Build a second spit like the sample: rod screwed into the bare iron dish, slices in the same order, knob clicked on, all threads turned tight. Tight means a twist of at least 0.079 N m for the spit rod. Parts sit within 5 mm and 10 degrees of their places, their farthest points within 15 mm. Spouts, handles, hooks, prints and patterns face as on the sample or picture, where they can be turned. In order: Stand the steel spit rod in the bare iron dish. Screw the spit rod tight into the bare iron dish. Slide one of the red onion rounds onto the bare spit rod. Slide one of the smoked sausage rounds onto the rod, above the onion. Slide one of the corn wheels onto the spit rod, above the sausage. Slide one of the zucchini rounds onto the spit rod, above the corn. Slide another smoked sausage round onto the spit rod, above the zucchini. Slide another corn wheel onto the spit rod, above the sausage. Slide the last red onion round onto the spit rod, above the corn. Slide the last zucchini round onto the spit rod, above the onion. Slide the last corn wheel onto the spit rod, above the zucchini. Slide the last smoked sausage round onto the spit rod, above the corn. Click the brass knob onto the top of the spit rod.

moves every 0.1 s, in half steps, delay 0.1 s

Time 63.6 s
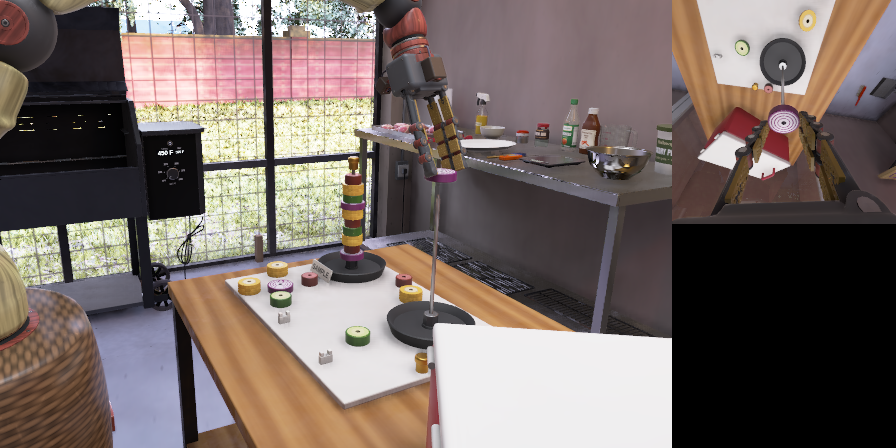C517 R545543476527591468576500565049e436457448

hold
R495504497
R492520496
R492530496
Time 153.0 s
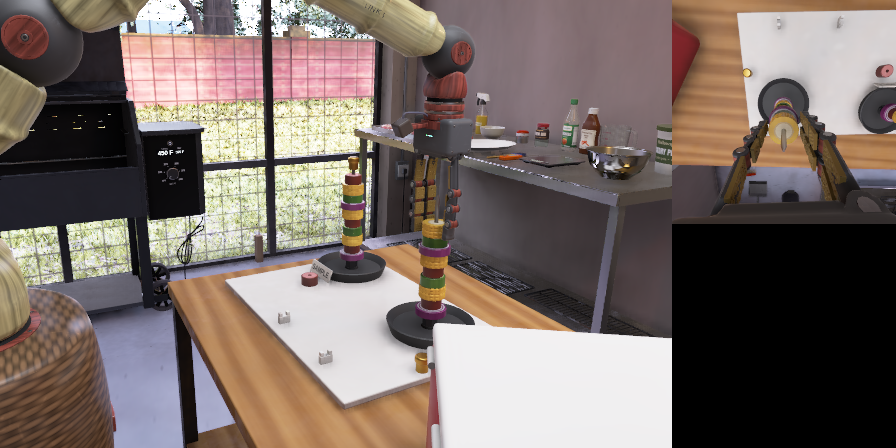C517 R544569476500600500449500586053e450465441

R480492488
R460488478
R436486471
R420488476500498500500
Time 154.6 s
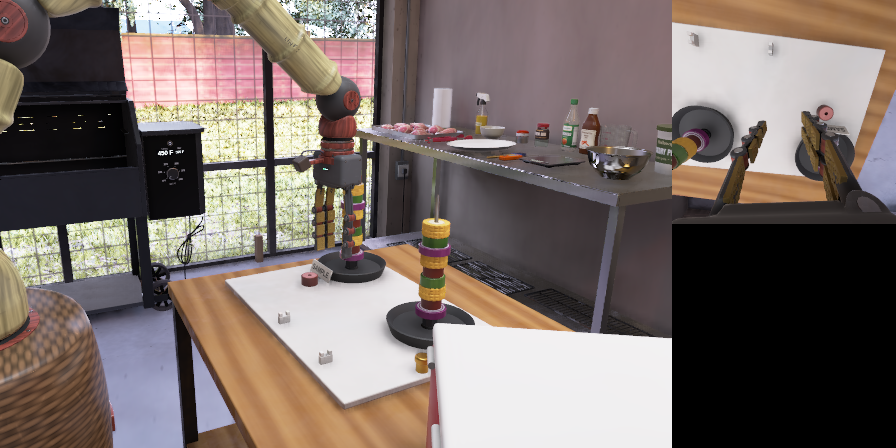C517 R501591511500600499438500578057e433460457

R449544571502494499500
R450550565503494500500
R463552550503494500500
R477548529
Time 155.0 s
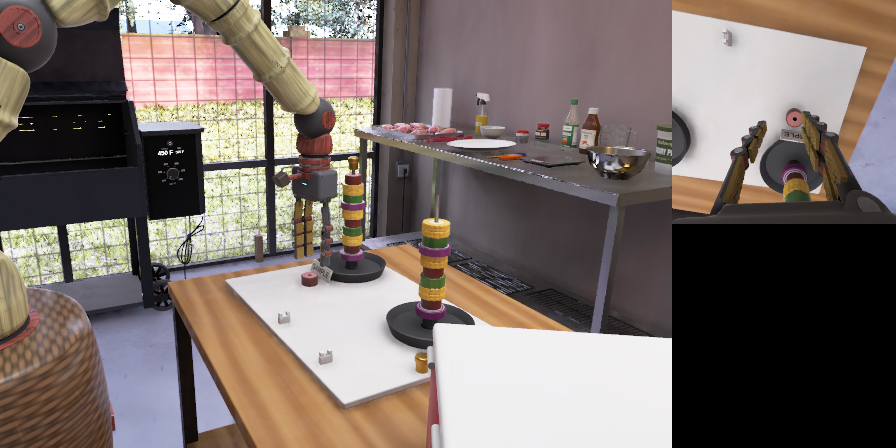C517 R490602526500600500434500575057e431466467

R490530513
R496514501
hold
hold
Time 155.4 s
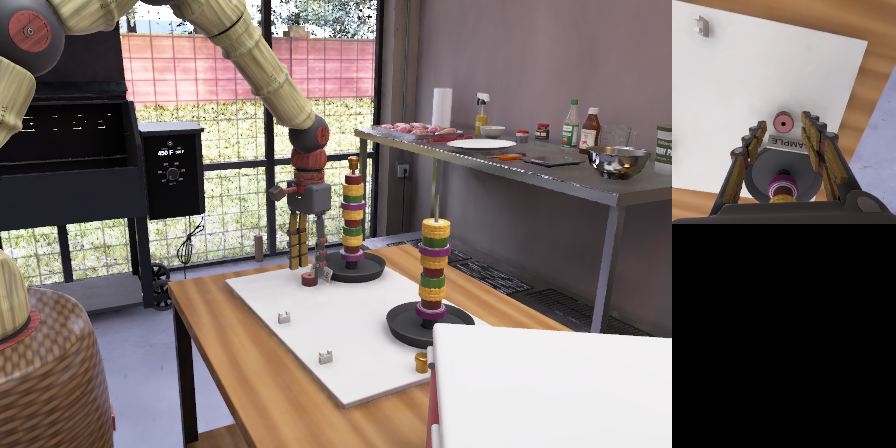C517 R488608529500600500433500575057e432470472

hold
Re514504512
hold
hold
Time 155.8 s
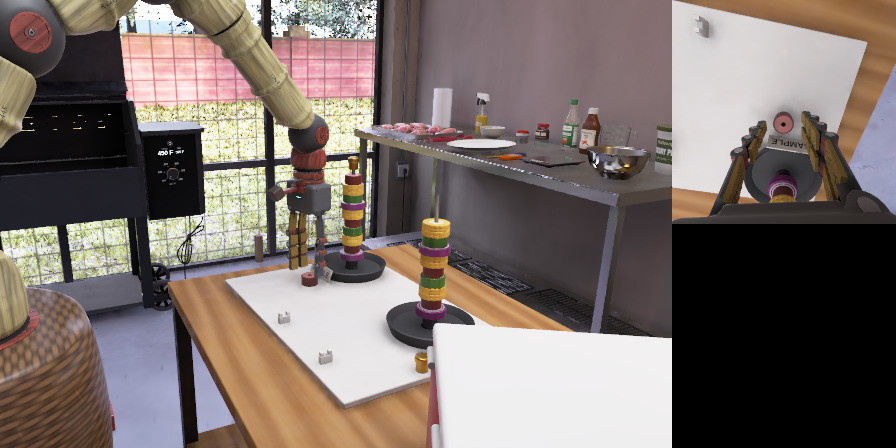C517 R488608529500600500433500575057e432470472

R499510496
R499522496500500500471
R500528497
R502522499
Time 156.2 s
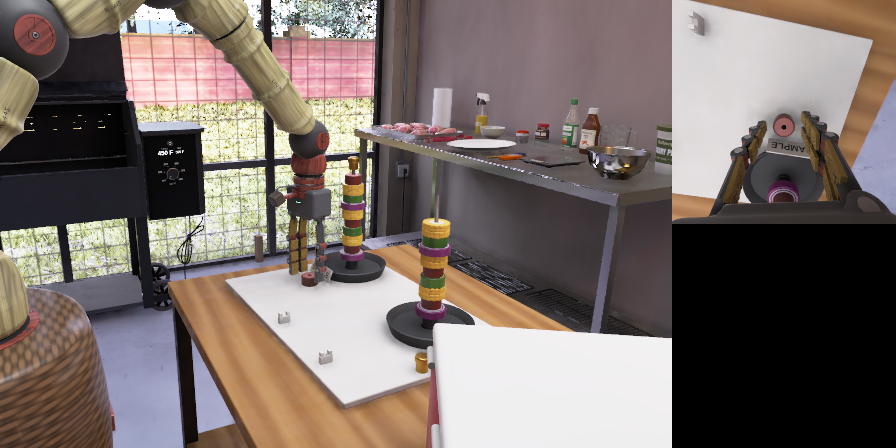C517 R488611529500600500433500575057e433471473

R500512497
hold
hold
hold
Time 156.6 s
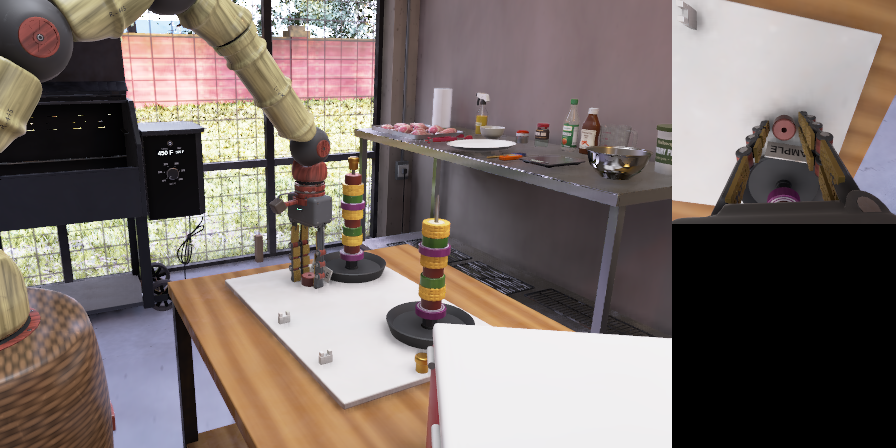C517 R488614529500600500433500575044e434473474

hold
hold
hold
hold
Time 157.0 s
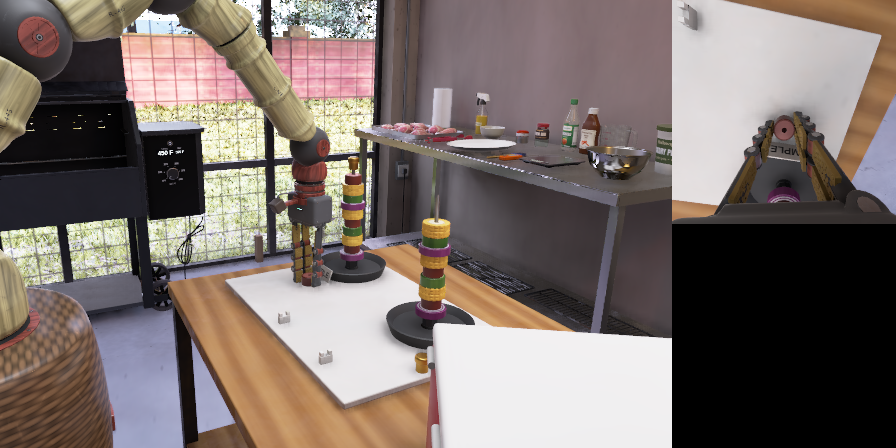C517 R488614529500600500433500575032e434473474

hold
R500498497500500500495
R500494497
R499474496
R502448493
R515422480
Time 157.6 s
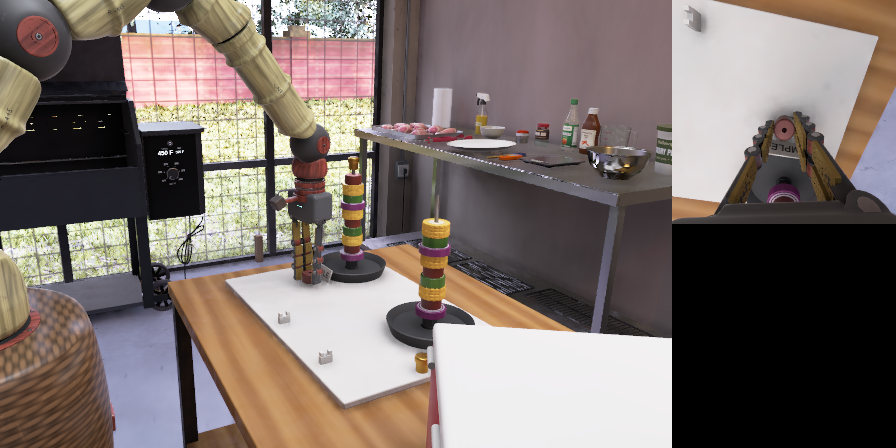C517 R489611529500600500433500575032e434472473

R528410465
R542412449
R553420441
R557426437
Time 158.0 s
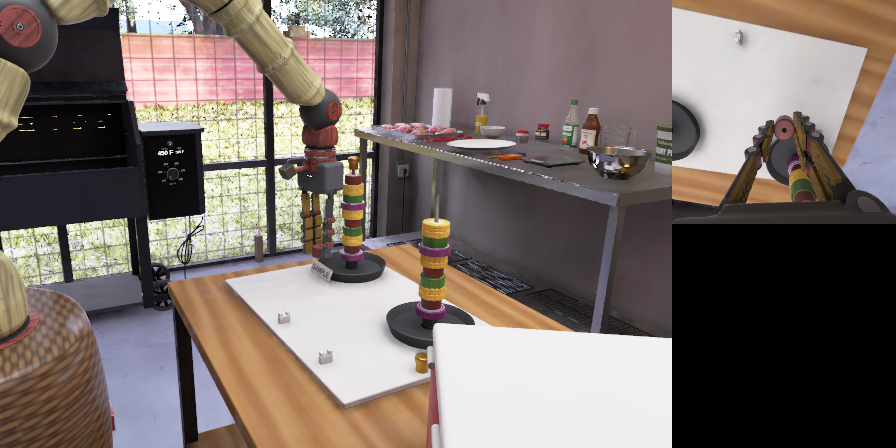C517 R495593521500600500433500575031e431464465

R556426435
R554424437
R553424435
R553424435500500500500
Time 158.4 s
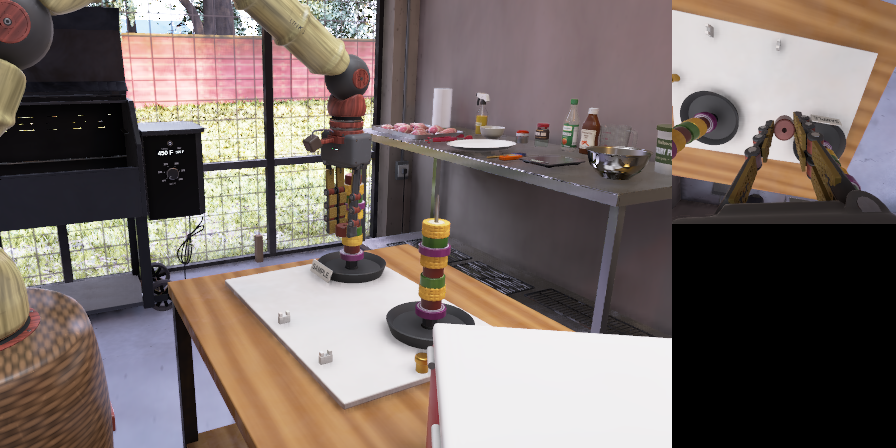C517 R508578508500600500433500575031e432458455

R554424437
R556426435
R556426435
R554426437
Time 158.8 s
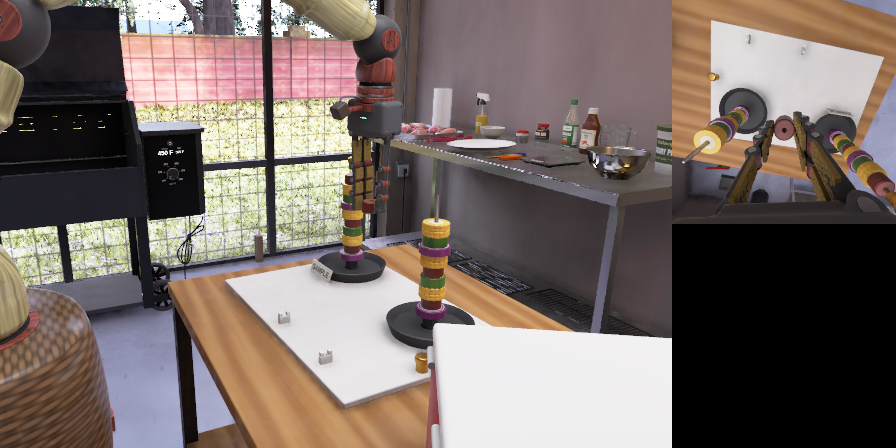C517 R520562494500600501433499574031e433455447

R556426438
R563434438
R571444441
R572468453
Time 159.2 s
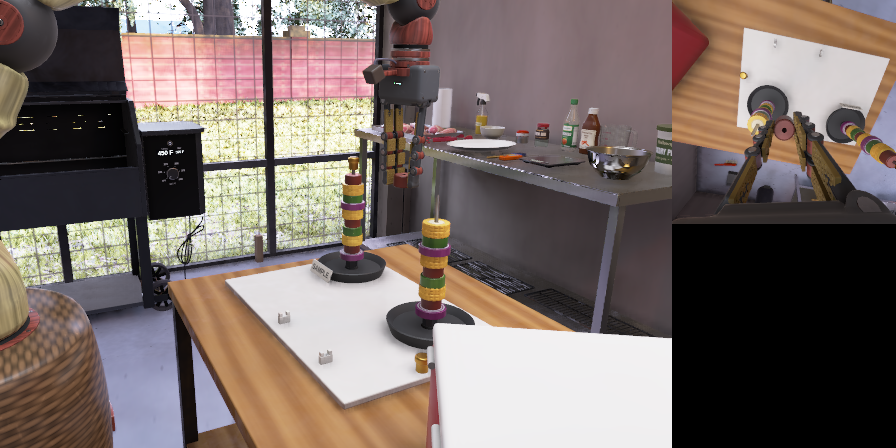C517 R533548481500600501433499575031e437454441

R566486468
R542496485
R515496493
R499496498
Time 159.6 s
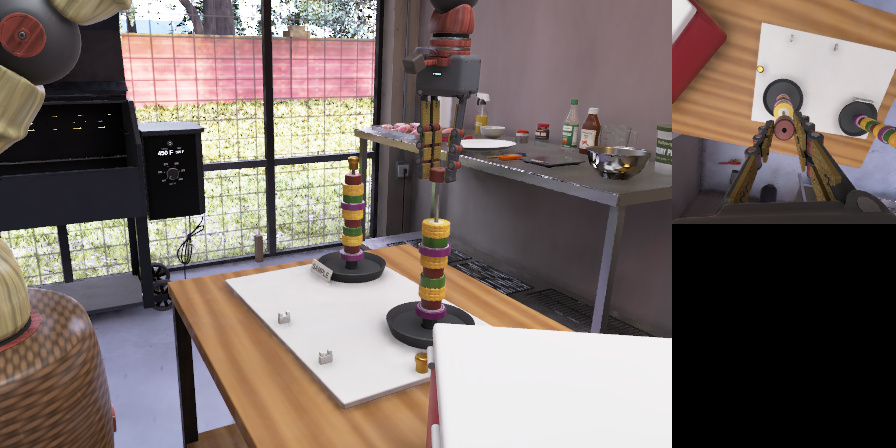C517 R545545475499600500433499575031e446460440

hold
hold
hold
hold
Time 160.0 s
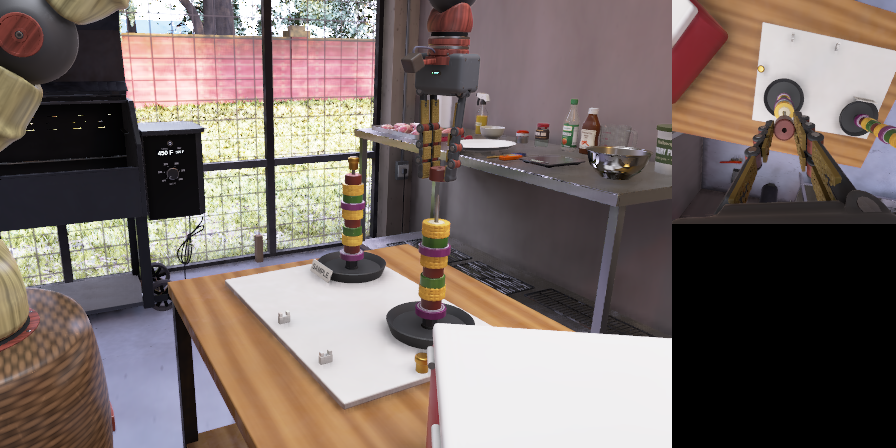C517 R545545475500600500433500575031e446460440

hold
R495512497
R492528496
R493532498
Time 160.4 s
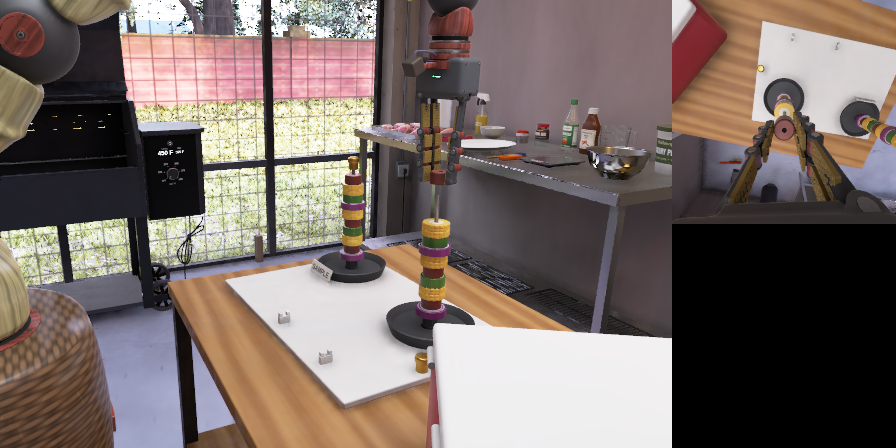C517 R545547475500600500433500575031e447460440

R497524500
R499524498
R498530497
R496540498
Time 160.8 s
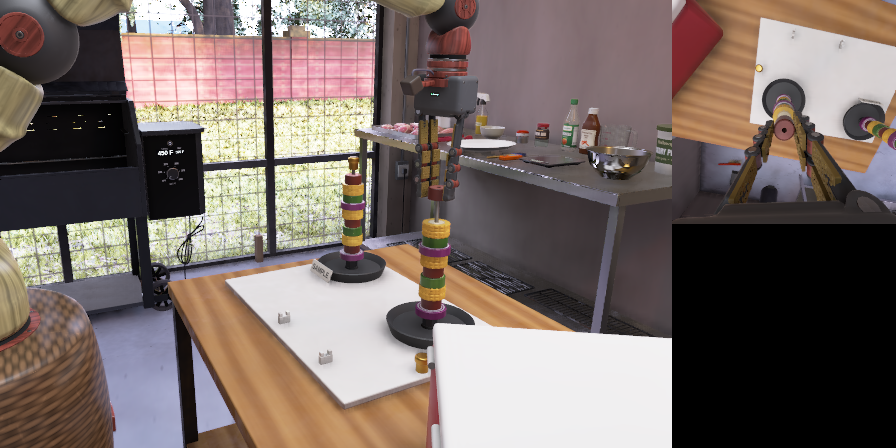C517 R545553475500600500433500575031e447461440

R496550498
R499546498
R498534497
R496518498
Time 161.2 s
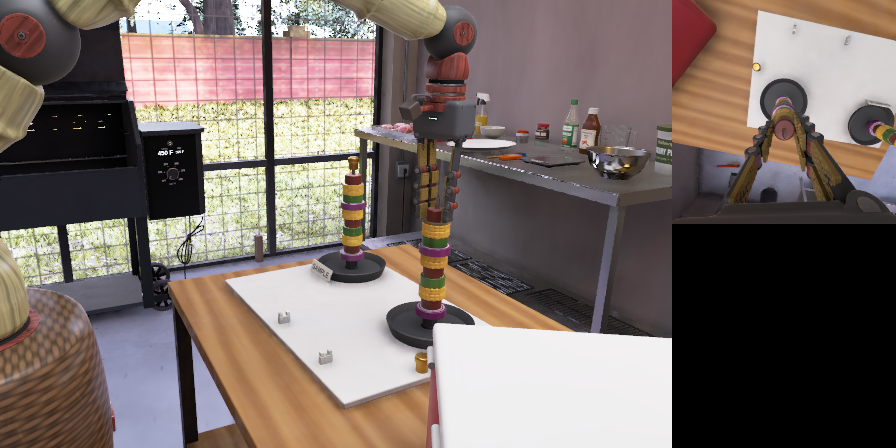C517 R545563475500600500433500575031e449464441

hold
hold
R496504498500500500510
R496500498500500500511
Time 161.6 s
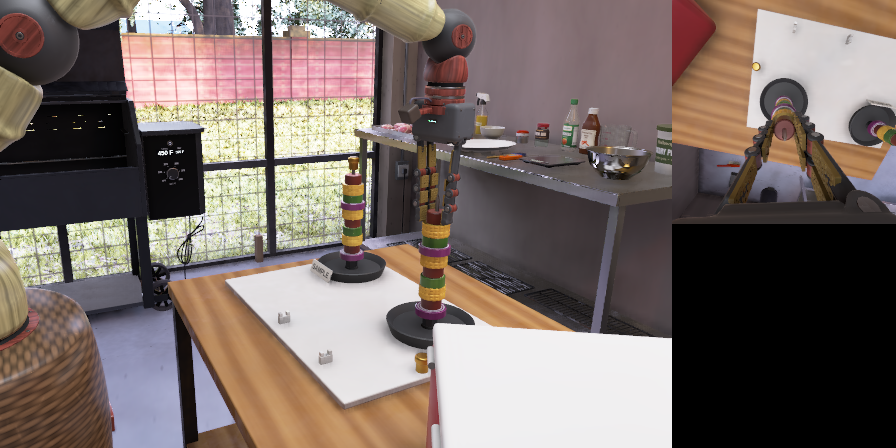C517 R545563475500600500433500575031e449464441

R496498498
hold
hold
R495494497500500500505
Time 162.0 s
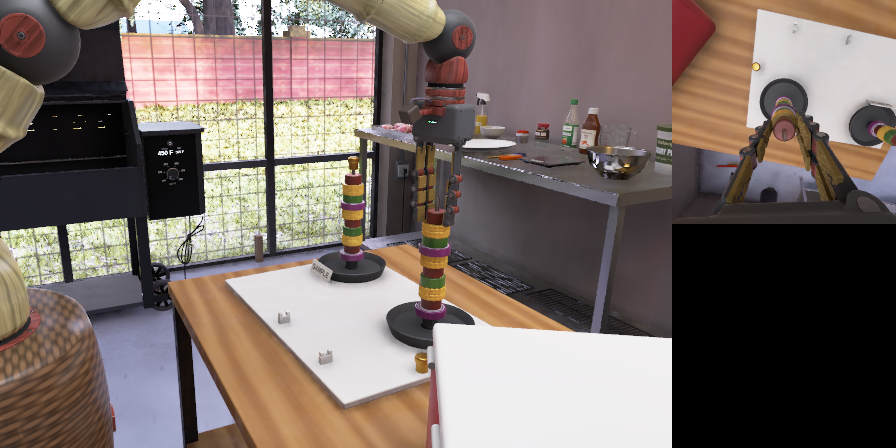C517 R545563475500600500433500575042e449464441

R482492484
R468488469
R452486452
R444494439500502500500
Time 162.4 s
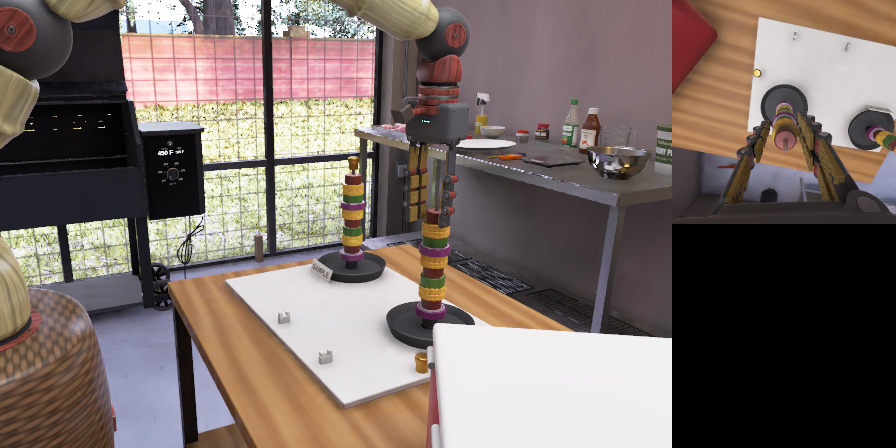C517 R540562471500600500433500575046e446461439

R458526437500506500500
R483558442500510500500
R501580446500512503500
R509586450498512501500
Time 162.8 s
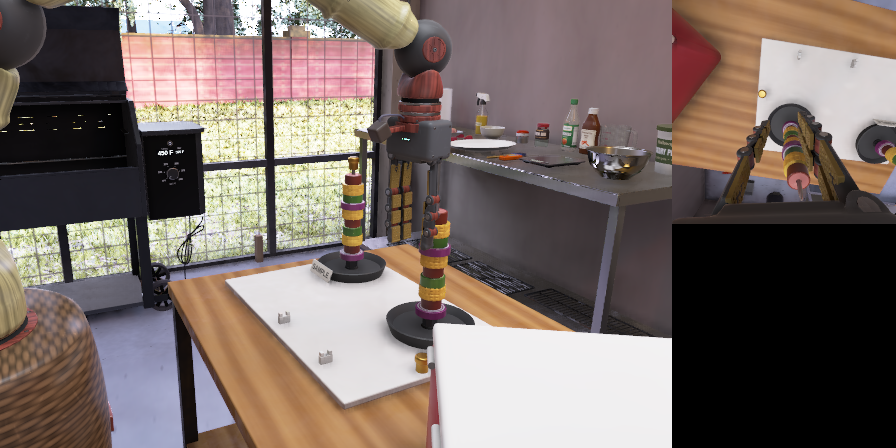C517 R533570458501600501437500578046e441456433

R507588448498512501500
R504584451500512500500
R503582452500512497500
R503580459500512497500
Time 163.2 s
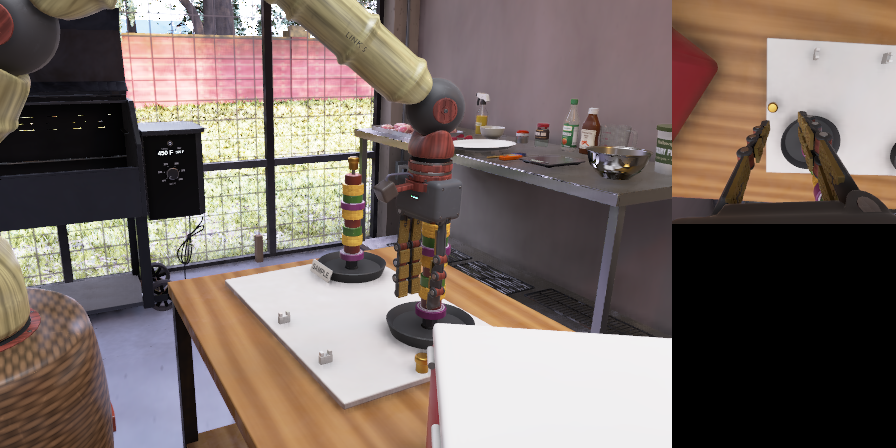C517 R536590447499600501445499583046e448463430

R502574470499508498500
R502560483499504498500
R499536493
R498514497
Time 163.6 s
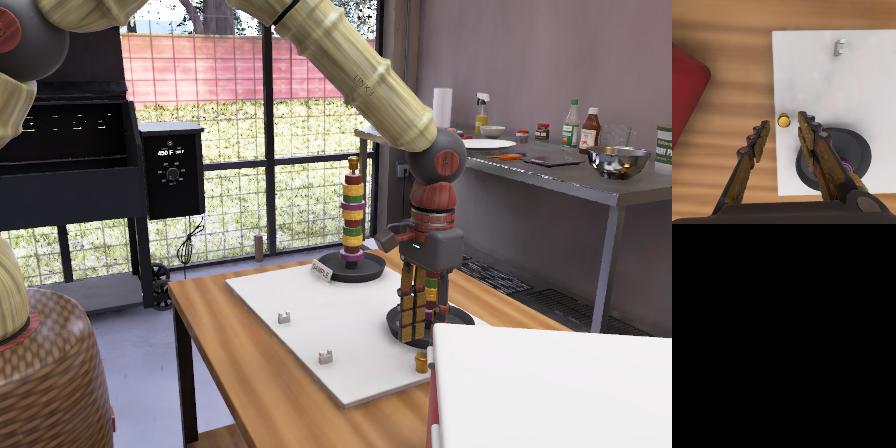C517 R536605442499600501449499586046e455470428

hold
Re517504505
hold
hold
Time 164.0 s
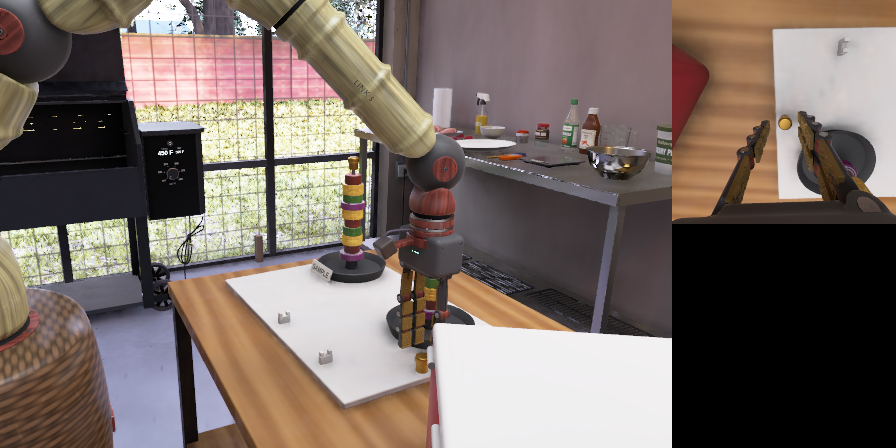C517 R536606441500600500449500586046e456470428

R498510504
R498522504500500500460
R497528502500500500460
R500522503500500500460
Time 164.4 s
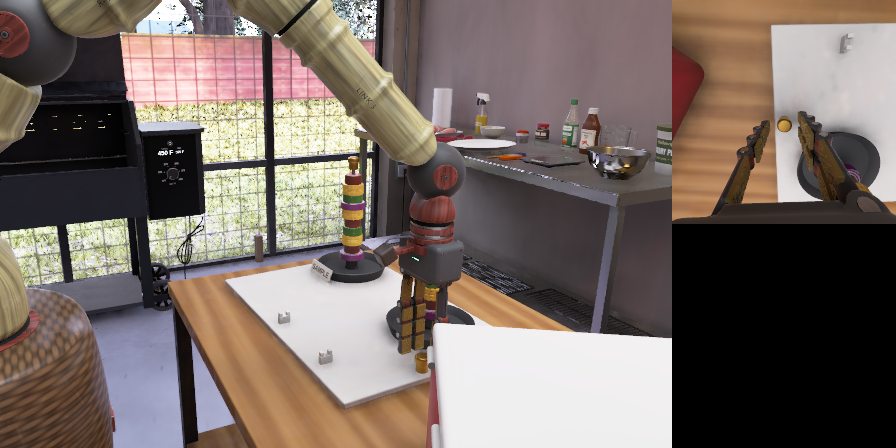C517 R537610442500600500449500586046e457472428

R497512502
R496502501500500500460
hold
hold
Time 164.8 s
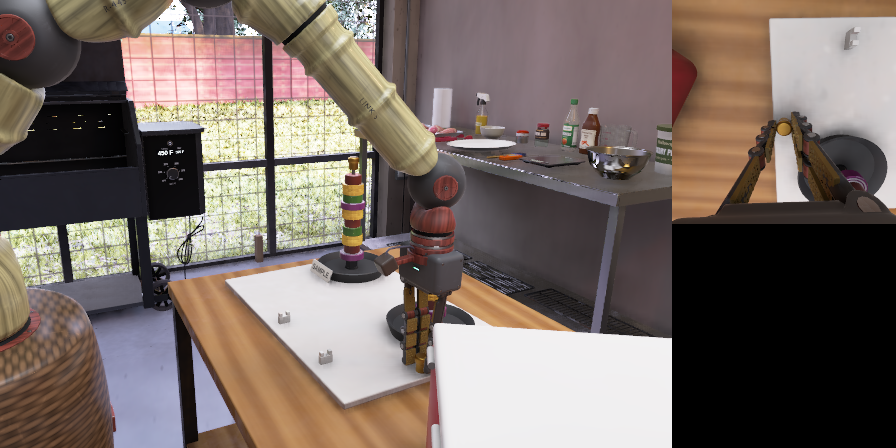C517 R537613442500600500449499586024e459474429

hold
hold
hold
hold
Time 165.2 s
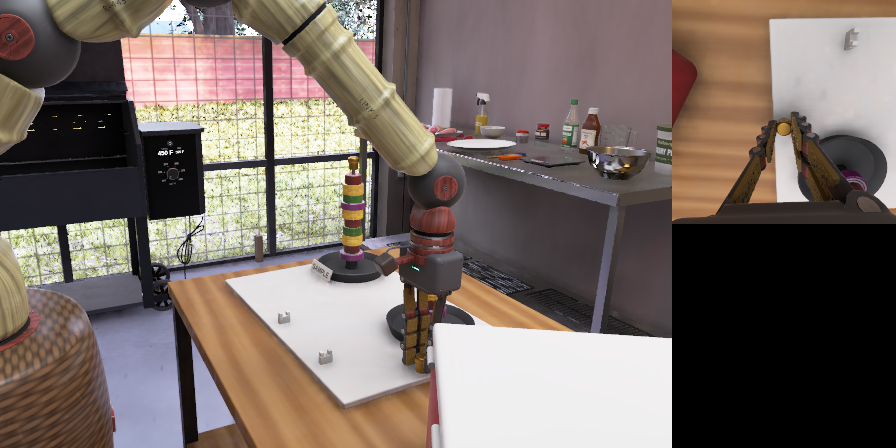C517 R537613442500600500449499586023e459474429

hold
hold
R497494502
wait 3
R497474500
R497446500
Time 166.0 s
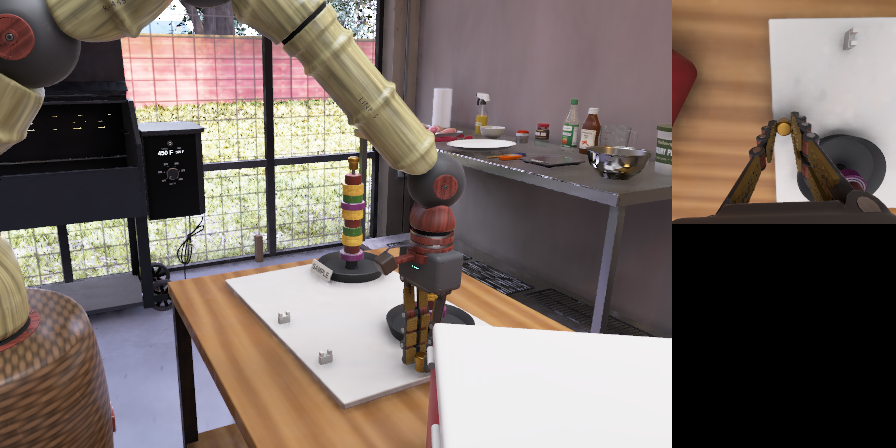C517 R537613442500600500449499586023e459474429

R498416504
R498398507
R501390514
R503390520
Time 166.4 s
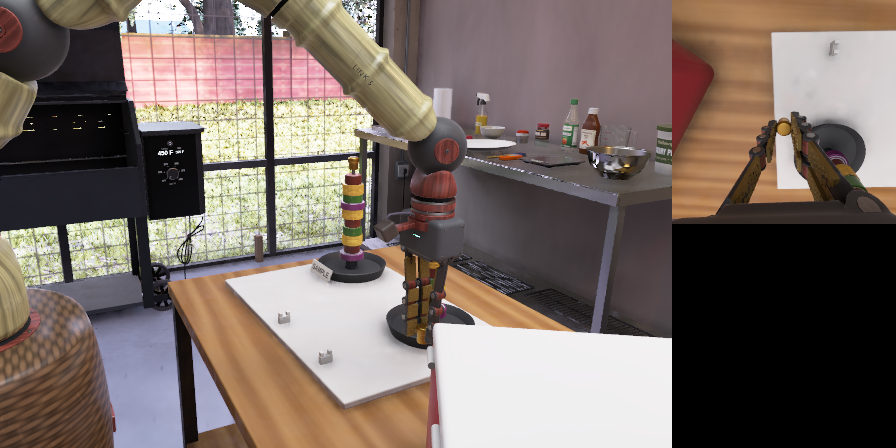C517 R537597443500600500449500586023e453466428

R507392528
R507394535
R508398542
R509400547
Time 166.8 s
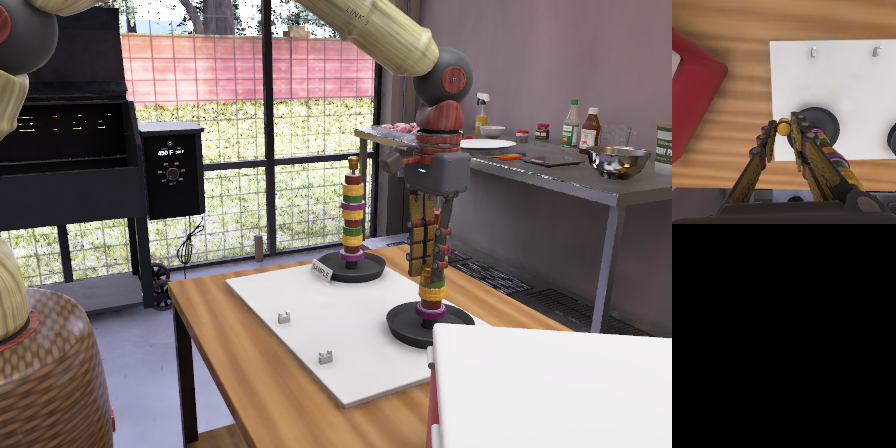C517 R538575448500600500449500586023e446459429

R510400548
R510402551
R512412560
R513424568
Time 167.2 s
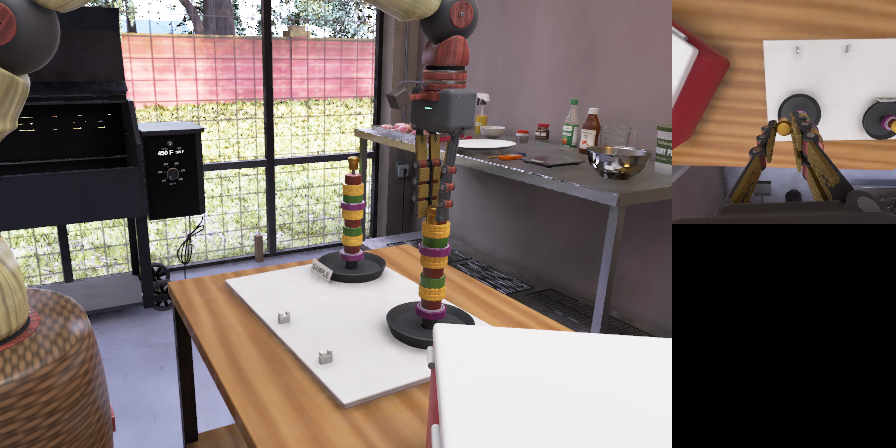C517 R541554459500600500449500586023e443456432

R516450572
R514476566
R509492544
R502496519
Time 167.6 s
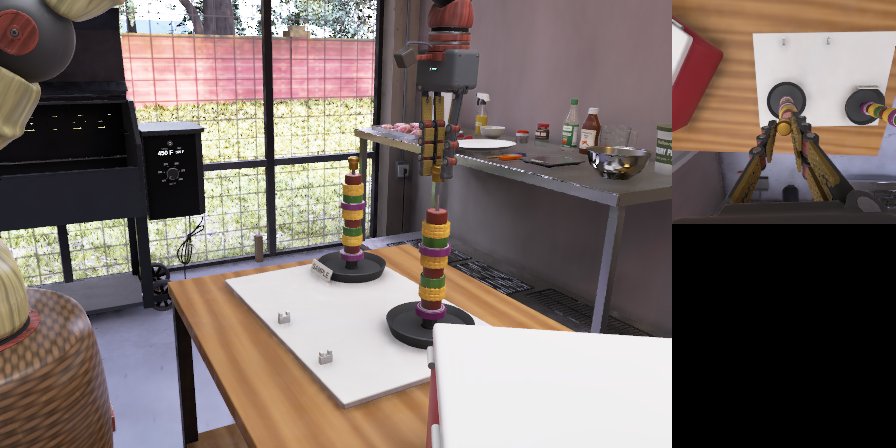C517 R544543473499600500449500586023e446459439

hold
hold
hold
hold
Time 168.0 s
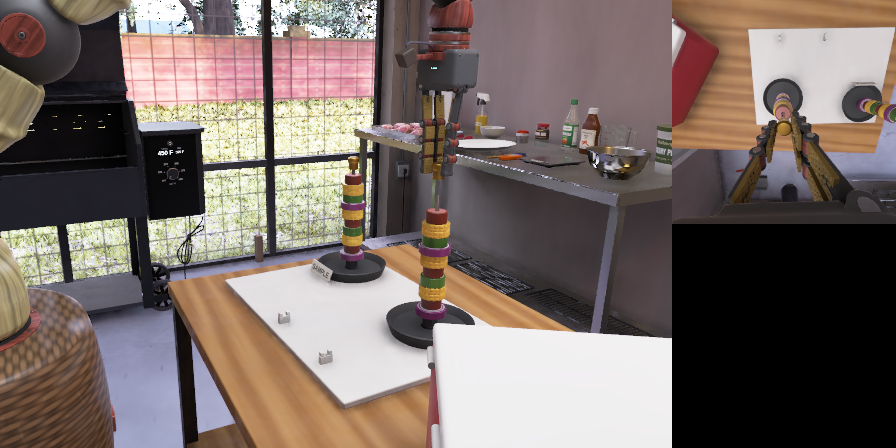C517 R545543476500600500449499586023e446460440

hold
hold
hold
R498496497
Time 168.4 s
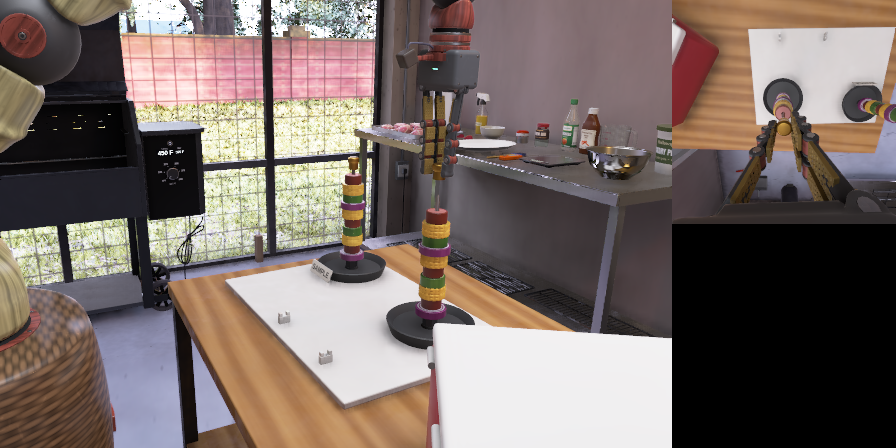C517 R545543476499600500449499586023e446460440

hold
R499498498
hold
hold
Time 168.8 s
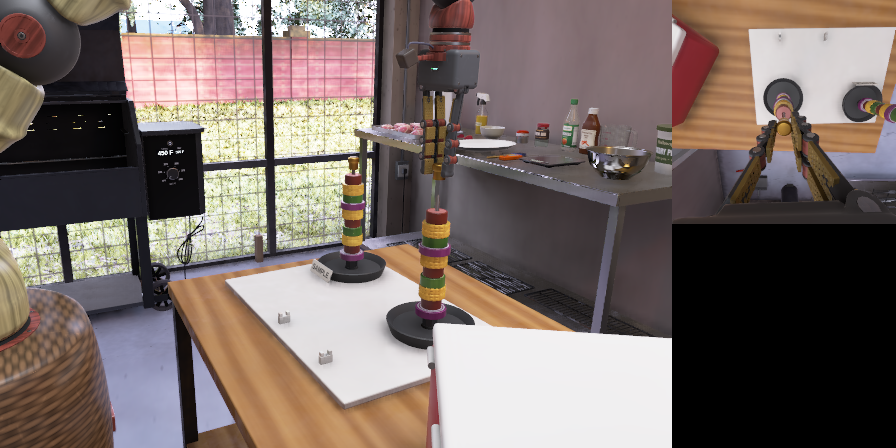C517 R545543476500600500449499586023e447460440

R496512498
R493526498
R495528497
R496520498
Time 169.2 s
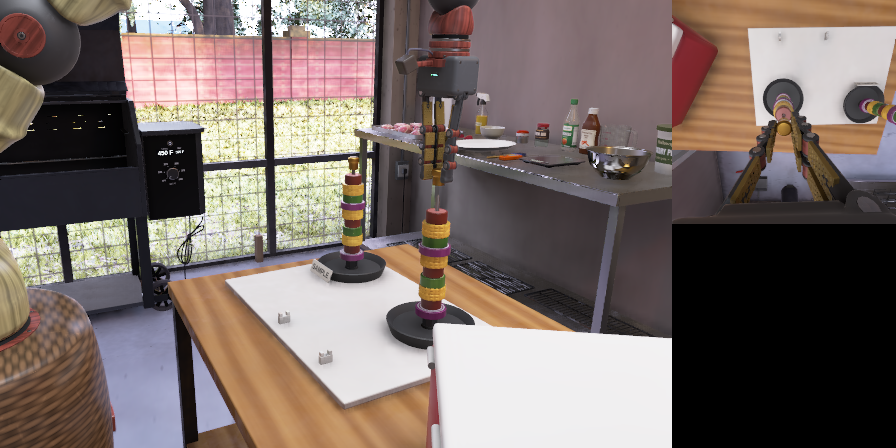C517 R545546476500600500449499586023e447461440

R497516500
R497514500
R497516500
R496520498
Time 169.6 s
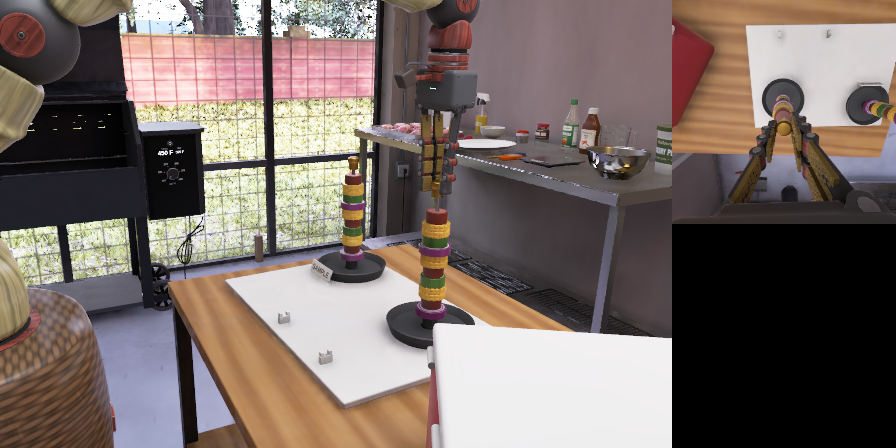C517 R545551476500600500449499586023e447461440

R496520498
R496518498
R496520498
hold
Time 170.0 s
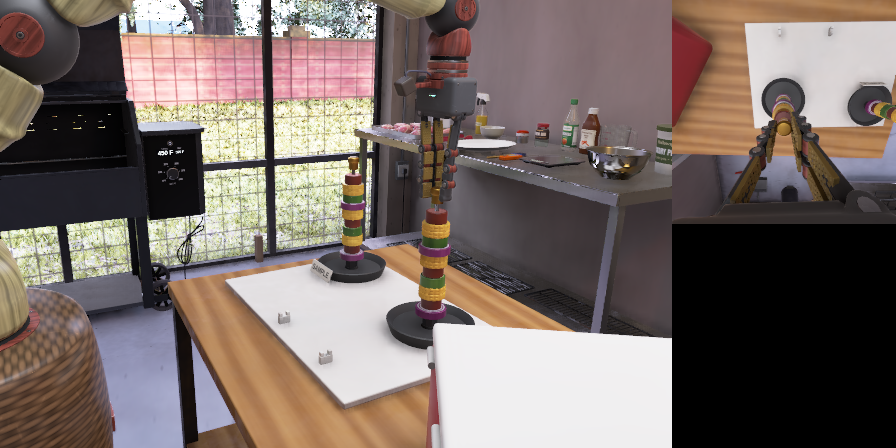C517 R545553476500600501449499586023e448462440

hold
R496512498
R496506498
R496500498
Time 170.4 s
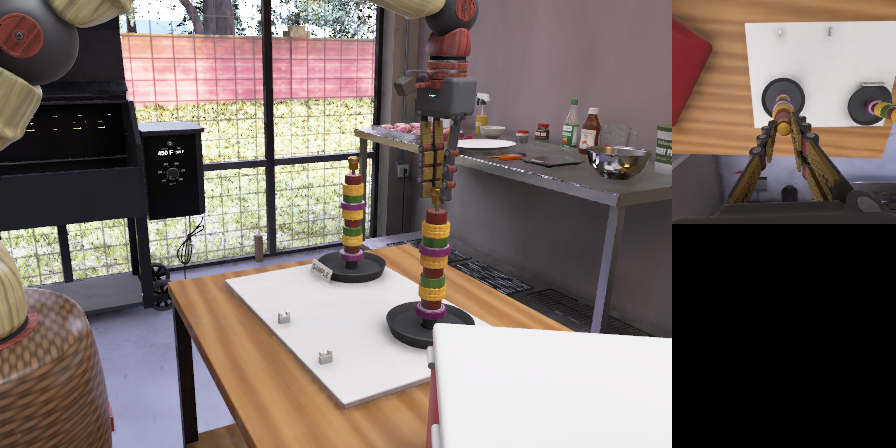C517 R545553476500600501449500586023e448462440

R496494498
R494492499
hold
hold
